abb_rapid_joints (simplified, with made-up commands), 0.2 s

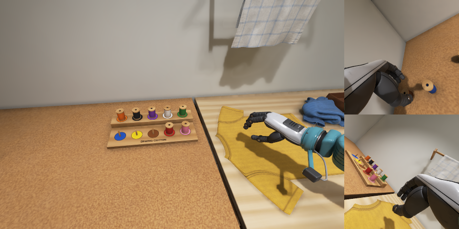R joints 108 82 -116 121 -20 -7 101, 545 -260 897, 49 33 -81, 67 46 59, 24, tips 15 27 124, 21 66 125, 4 66 125. L joints 90 98 -81 64 87 -50 11, 394 779 892, 0 0 -100, -74 -67 0, 45, tips 15 -17 124, 22 -77 125, 4 -77 125. Torso joints 197. Base. Head 0 40. Camera 202 0 1259, 76 0 -64, 0 -100 0
T_ROB_R: MoveAbsJ [108.0,81.6,-115.9,121.2,-20.0,-6.9,101.2], v10, fine, tool0;
T_ROB_R: g_MoveTo 24.1;
T_ROB_R: Set_thumb [14.9,27.3,124.2];
T_ROB_R: Set_index [21.1,66.3,125.4];
T_ROB_R: Set_middle [4.0,66.4,125.4];
T_ROB_L: MoveAbsJ [89.7,97.8,-81.0,64.2,87.2,-50.4,10.9], v10, fine, tool0;
T_ROB_L: g_MoveTo 44.6;
T_ROB_L: Set_thumb [15.1,-17.1,124.1];
T_ROB_L: Set_index [21.6,-76.6,125.3];
T_ROB_L: Set_middle [4.0,-76.7,125.2];
Set_torso [196.7];
Set_base [0.0,0.0,0.0];
Set_head [0.0,40.1];

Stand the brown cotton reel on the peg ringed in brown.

T_ROB_R: Set_thumb [14.7,26.6,124.4];
T_ROB_R: Set_index [20.9,66.7,125.0];
T_ROB_R: Set_middle [4.0,66.3,125.4];
T_ROB_L: MoveAbsJ [88.6,95.5,-82.9,56.1,91.6,-47.4,6.0], v200, fine, tool0;
T_ROB_L: g_MoveTo 44.8;
T_ROB_L: Set_thumb [15.2,-17.6,124.1];
T_ROB_L: Set_index [21.5,-76.7,125.3];
T_ROB_L: Set_middle [4.1,-76.3,125.1];
Set_base [-0.1,0.0,0.0];
